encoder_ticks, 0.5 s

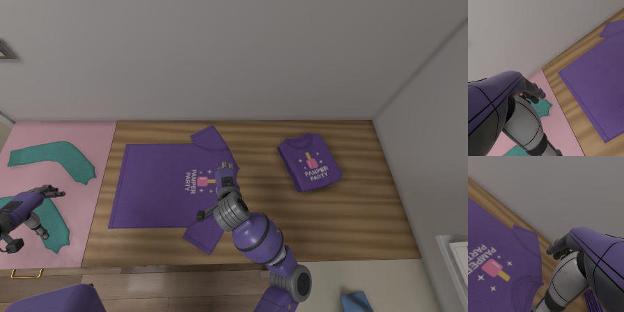R joints 98 42 -35 111 45 -94 36, 605 -194 161, 19 0 -98, 98 10 19, 96, tips 15 -12 123, 21 106 124, 4 106 125, -13 107 122. L joints 106 55 -23 116 69 -115 39, 493 282 240, 0 0 -100, -100 0 0, 96, tips 15 12 123, 21 -106 124, 4 -106 125, -13 -107 122. Torso joints 280. Base. Camera 333 -205 903, 46 -3 -89, -1 -100 3
3161,2525,1649,3312,2562,978,2454,96,15,-12,123,21,106,124,4,106,125,-13,107,122,3254,2674,1785,3371,2834,737,2488,96,15,12,123,21,-106,124,4,-106,125,-13,-107,122,280,0,0,2048

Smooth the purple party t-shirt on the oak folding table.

3153,2527,1648,3297,2608,882,2503,96,15,-12,123,21,106,124,4,106,125,-13,107,122,3254,2674,1784,3371,2834,738,2488,96,15,12,123,21,-106,124,4,-106,125,-13,-107,122,280,0,0,2048
